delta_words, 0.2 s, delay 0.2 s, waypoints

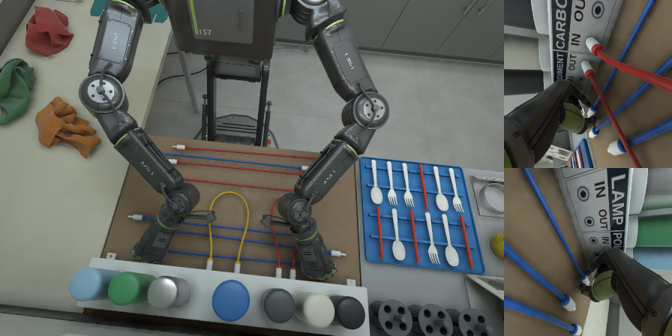R -268 796 101, -65 76 6, -9 0 -100, 9, tips 15 30 124, 15 65 126, 7 44 74, -10 41 66, -21 39 60. L 224 794 58, 64 77 -6, 10 0 100, 9, tips 15 -30 124, 15 -65 126, 7 -43 74, -10 -40 66, -22 -39 60. Base. Camera 810, 3 92 40, 100 -3 0

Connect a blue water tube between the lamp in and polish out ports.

R right 1 down 2 tipaway 0 close 5t501505500i501494500m500500500r500500500l500500500 L down 3 tipaway 0 close 5t500496500i500506500m500500499r500500500l500500500 B500500500
